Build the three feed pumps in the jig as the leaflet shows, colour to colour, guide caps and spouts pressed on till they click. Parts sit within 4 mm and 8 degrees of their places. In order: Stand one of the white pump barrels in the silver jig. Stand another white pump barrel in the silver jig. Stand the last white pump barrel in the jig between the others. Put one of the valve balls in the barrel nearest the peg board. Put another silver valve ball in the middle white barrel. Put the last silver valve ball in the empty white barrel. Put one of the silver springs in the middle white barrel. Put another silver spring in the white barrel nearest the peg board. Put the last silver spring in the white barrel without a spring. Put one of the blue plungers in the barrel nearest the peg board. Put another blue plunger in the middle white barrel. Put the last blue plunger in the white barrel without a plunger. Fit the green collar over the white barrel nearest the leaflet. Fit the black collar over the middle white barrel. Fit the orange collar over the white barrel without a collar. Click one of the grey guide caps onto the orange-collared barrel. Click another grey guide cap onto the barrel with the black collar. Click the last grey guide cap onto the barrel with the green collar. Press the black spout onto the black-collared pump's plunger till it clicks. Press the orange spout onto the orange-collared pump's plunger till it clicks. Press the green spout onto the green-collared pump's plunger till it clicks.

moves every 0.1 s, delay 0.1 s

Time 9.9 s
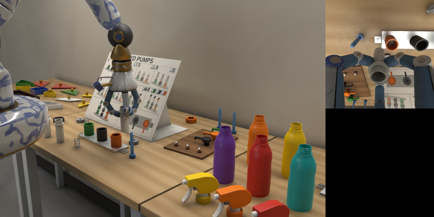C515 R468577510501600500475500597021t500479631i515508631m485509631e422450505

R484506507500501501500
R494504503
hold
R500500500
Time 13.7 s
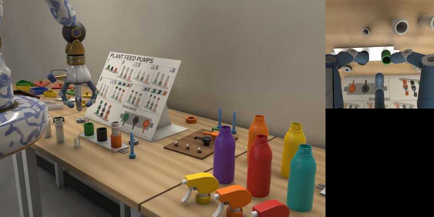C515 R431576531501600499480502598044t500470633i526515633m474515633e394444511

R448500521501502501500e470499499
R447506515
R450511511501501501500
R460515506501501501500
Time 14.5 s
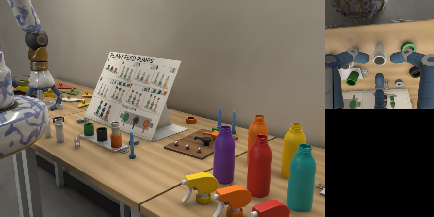C515 R397583543500600500483500599044t500470633i526515633m474515633e376447514

R501499500500500500500
hold
hold
R502513501
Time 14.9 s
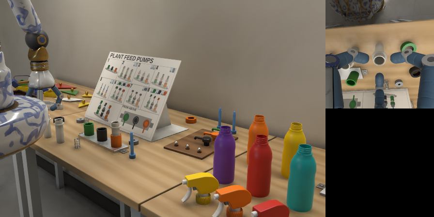C515 R397582543500600500483500599044t500470633i526515633m474515633e376447514

R503525502
R502528502
R500523500
R500513499
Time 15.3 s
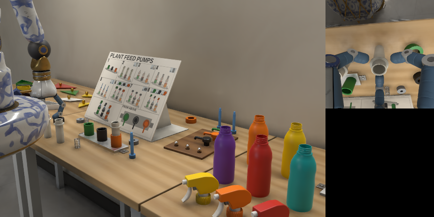C515 R398591544500600500483500599044t500470633i526515633m474515633e380452521

hold
R500500500
hold
Rt500504500i497499500m503499500
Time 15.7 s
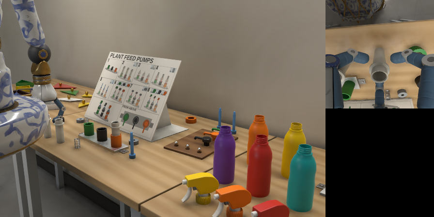C515 R398594543500600500483500598044t500470633i526515633m474515633e383454524

Rt500506500i492496500m508496500
Rt500506500i490495500m510495500
Rt500504500i495497500m505497500
Rt500503500i496498500m504498500
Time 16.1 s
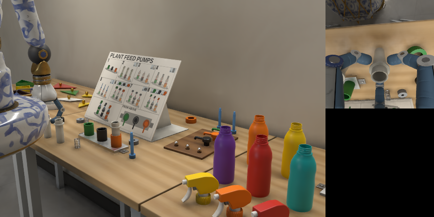C515 R398594543500600500483500599029t500476633i519511633m481511633e383454524

Rt500503500
Rt500503500
Rt500501499i497498498m503498498
Rt500505496i491495494m509494494
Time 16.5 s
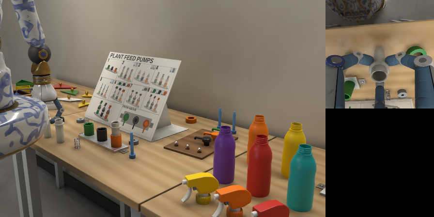C515 R398594543500600500483500599024t500479633i517510633m483510633e383454524

Rt500509494i486492490m514491490
R500498500
R503488500t500507496i489494493m511494493
R508477501t500506497i490495494m510495494
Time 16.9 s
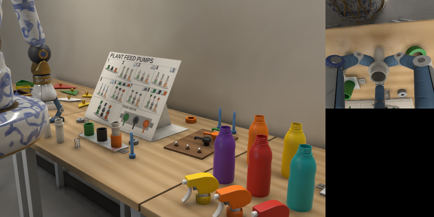C515 R398593543500600500483500599020t500480632i515508631m485509631e383454524

R520470502t500505497i491496495m508495495e493484481
R534468503i492496495m507495495e501486482
R545474503t500504498i493497496m506496496e512490489
R551482501t500503498i494497497m505496497e519496496
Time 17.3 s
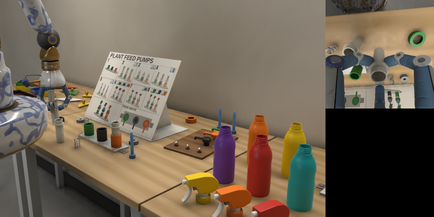C515 R408581544500600500483500599020t500480632i515508632m485509632e381447516

R554490499m505497497
R552495496i494498497
R541502496500501499500
R527506497
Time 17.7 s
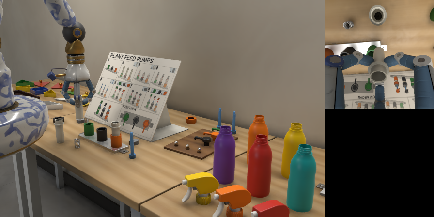C515 R430577543499600500483500599021t500479632i515508632m485509632e391447516

R513505499
hold
R500500500
R500500500
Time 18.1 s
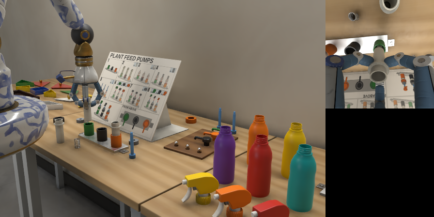C515 R435579542500600500484500599021t500479632i515509632m485509632e396449518

R500501500
R500506501500500501500i495496497m505496497
R501513501
R501517501500500501500
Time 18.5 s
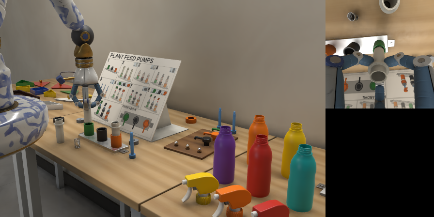C515 R435580542500600500484500599021t500479632i515509632m485509632e397450518

R500519501
R500522500
R500523500
R500515499
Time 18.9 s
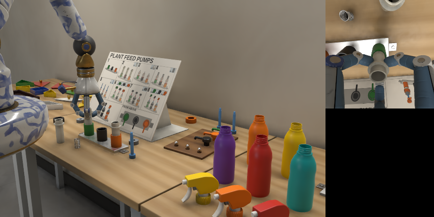C515 R435590543499600499484500599021t500479632i515508632m485508632e401455523

hold
hold
hold
R500499500t500503499i496497498m504497498
Rt500501499i499499499m501499499
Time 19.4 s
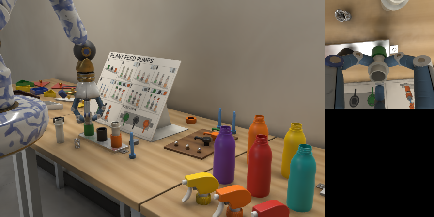C515 R435592543499600500484500599021t500479632i515508632m485508632e404457524

R500499500t500499500i501500500m499500500
Rt500499500i501501500m499501500
Rt500498500i501501500m498501500
R500498500t500498500i502501500e496500501
R500490500t500494500i506503500m494503500e492495497
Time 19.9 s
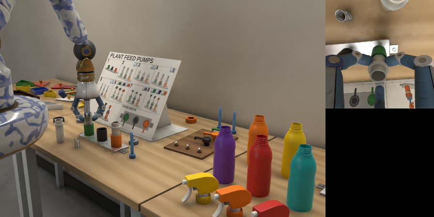C515 R435592543499600500484500599024t500477632i516509632m484509632e404457524

R500482500t500492500i509505500m491505500e489489492
R499473499t500495500e486484487
R497469498500501500500m495503500e482482483
R489476494500507500500t500500501
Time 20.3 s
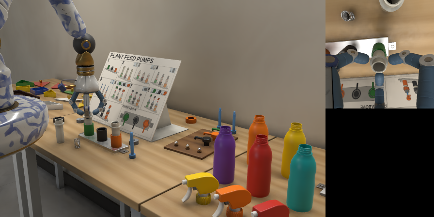C515 R435587543499600500484500599039t500470632i523513632m477513632e399453521

R482486490500513500500
R478493488499517500500i501501500
R477497488499519500500
R477499488499520499500
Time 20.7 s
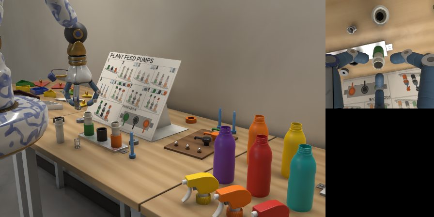C515 R428577539499600500500500600044t500470633i526515632m474515632e391447515

R477500487500519499500
R478502488500515500500
R481503490500510500500
R489502494500505500500
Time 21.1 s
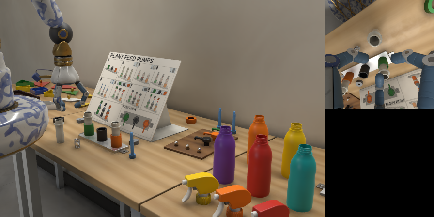C515 R419578534500600500526500597045t500470633i526515632m474515632e385444512

hold
R500500500
hold
B499500500
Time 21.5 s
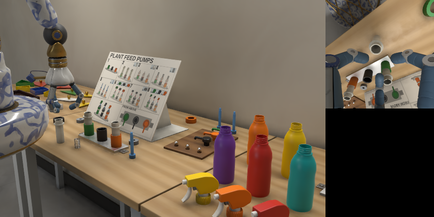C515 R416578533500600500531499595045t500470633i526515632m474515632e384444511

B494500500
B488500500
B487500500
hold
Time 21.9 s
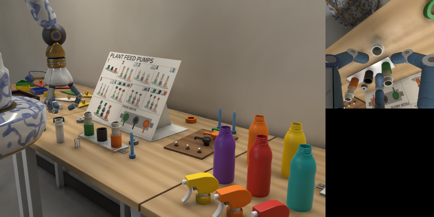C515 R414578531500600500530500595045t500470633i526515632m474515632e382444509

hold
hold
hold
hold
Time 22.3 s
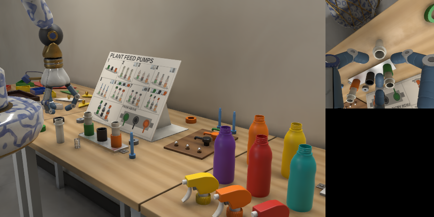C515 R413578530500600500530500595045t500470633i526515632m474515632e381444508

hold
R500509500
R500520500
R500528500
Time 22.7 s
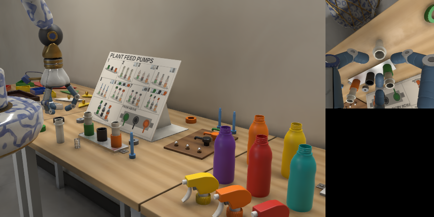C515 R413579530500600500530499595045t500470633i526515632m474515632e382444509

R500529500
R500525500500500501500
R500520500
R499511500
